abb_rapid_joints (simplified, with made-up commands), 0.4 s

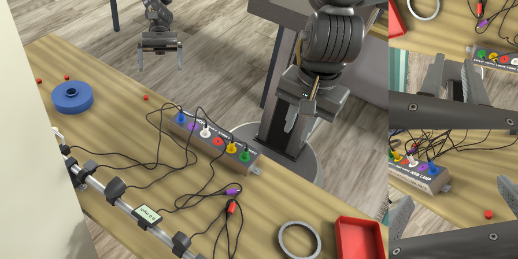R joints 39 84 -95 132 27 -4 -129, 417 -302 108, 73 62 -29, 64 -77 0, 110. L joints 128 13 -128 77 -71 42 148, 597 193 308, 0 0 -100, -2 -100 0, 24. Torso joints 705. Base. Camera 1117 290 826, -57 -36 -74, -58 81 4
T_ROB_R: MoveAbsJ [38.6,83.7,-95.3,131.7,27.4,-4.0,-128.7], v10, fine, tool0;
T_ROB_R: g_MoveTo 110.0;
T_ROB_L: MoveAbsJ [127.6,12.6,-127.7,77.5,-71.2,41.7,148.3], v10, fine, tool0;
T_ROB_L: g_MoveTo 24.2;
Set_torso [704.7];
Set_base [0.0,0.0,0.0];

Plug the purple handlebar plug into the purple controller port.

T_ROB_R: MoveAbsJ [38.7,83.7,-95.3,131.7,27.4,-4.0,-128.6], v10, fine, tool0;
T_ROB_L: MoveAbsJ [126.9,13.0,-126.5,78.6,-70.6,39.9,137.9], v20, fine, tool0;
Set_base [-0.1,0.0,0.0];
